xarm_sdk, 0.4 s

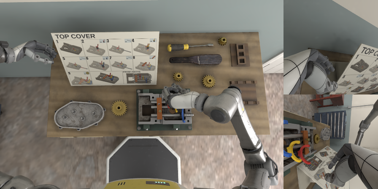R 457 -114 191, 74 26 -62, -34 94 -1, 6, tips 16 35 134, 17 67 136, 7 47 80, -11 44 71. L 602 387 160, -28 -82 -50, -87 0 49, 29, tips 15 -28 135, 25 -73 135, 6 -73 135, -11 -74 131. Base. Camera 273 -6 1051, 18 1 -98, -1 -100 -1
right.set_servo_cartesian([457.5, -113.7, 190.7, -179.4, 51.4, -159.9])
right.set_gripper_position(49)
right.move_thumb(15.9, 34.8, 134.4)
right.move_index(16.5, 66.8, 135.5)
right.move_middle(7.0, 47.1, 79.8)
right.move_ring(-10.9, 43.6, 71.1)
left.set_servo_cartesian([601.8, 387.0, 160.0, 135.3, -45.4, -54.8])
left.set_gripper_position(239)
left.move_thumb(14.8, -27.8, 134.6)
left.move_index(24.9, -73.1, 135.1)
left.move_middle(6.3, -73.3, 135.2)
left.move_ring(-11.3, -74.3, 131.4)
base.move(0.0, 0.0, 0.0)

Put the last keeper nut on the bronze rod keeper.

right.set_servo_cartesian([457.4, -113.7, 190.7, -179.4, 51.4, -159.9])
right.set_gripper_position(52)
right.move_thumb(15.8, 34.9, 134.4)
right.move_index(16.3, 66.7, 135.5)
right.move_middle(6.9, 47.2, 80.0)
right.move_ring(-10.9, 43.1, 70.7)
left.set_servo_cartesian([601.9, 346.9, 159.8, 135.3, -45.5, -54.7])
left.set_gripper_position(242)
left.move_thumb(14.9, -27.8, 134.6)
left.move_index(24.9, -73.3, 135.1)
left.move_middle(6.3, -73.5, 135.3)
left.move_ring(-11.4, -74.2, 131.4)
base.move(0.2, 0.2, 0.0)
